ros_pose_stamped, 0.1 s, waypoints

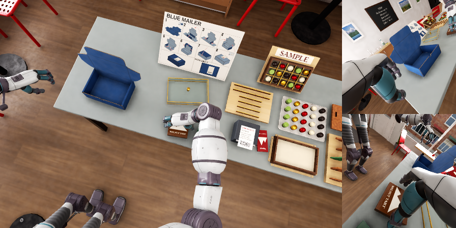R 647 -403 849, -1 0 -100, -13 99 0, 119, tips 21 -14 152, 30 130 153, 6 130 155. L 623 287 971, 22 -13 -97, -84 48 -26, 45, tips 22 -25 153, 30 -90 154, 6 -91 154. Base. Camera 377 -411 1936, 29 6 -96, 29 -96 2
right_pose: {position: {x: 0.6474, y: -0.4033, z: 0.8492}, orientation: {x: 0.066, y: -0.998, z: 0.000, w: 0.007}}
right_gripper: {position: 0.1190}
right_thumb: {thumb_x: 0.0214, thumb_y: -0.0141, thumb_z: 0.1517}
right_index: {index_x: 0.0295, index_y: 0.1299, index_z: 0.1535}
right_middle: {middle_x: 0.0057, middle_y: 0.1301, middle_z: 0.1546}
left_pose: {position: {x: 0.6227, y: 0.2872, z: 0.9706}, orientation: {x: -0.496, y: 0.858, z: -0.112, w: 0.066}}
left_gripper: {position: 0.0452}
left_thumb: {thumb_x: 0.0216, thumb_y: -0.0250, thumb_z: 0.1531}
left_index: {index_x: 0.0300, index_y: -0.0903, index_z: 0.1541}
left_middle: {middle_x: 0.0059, middle_y: -0.0910, middle_z: 0.1543}
base: {forward: 0.0000, left: 0.0000, turn_left: 0.000}

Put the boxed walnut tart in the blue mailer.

right_pose: {position: {x: 0.6479, y: -0.4040, z: 0.8245}, orientation: {x: 0.062, y: -0.998, z: -0.002, w: 0.003}}
right_thumb: {thumb_x: 0.0214, thumb_y: -0.0137, thumb_z: 0.1520}
right_index: {index_x: 0.0295, index_y: 0.1301, index_z: 0.1537}
left_pose: {position: {x: 0.6226, y: 0.2870, z: 0.9708}, orientation: {x: -0.494, y: 0.860, z: -0.111, w: 0.065}}
left_gripper: {position: 0.0449}
left_thumb: {thumb_x: 0.0217, thumb_y: -0.0248, thumb_z: 0.1531}
left_index: {index_x: 0.0301, index_y: -0.0899, index_z: 0.1540}
base: {forward: -0.0001, left: 0.0001, turn_left: 0.000}
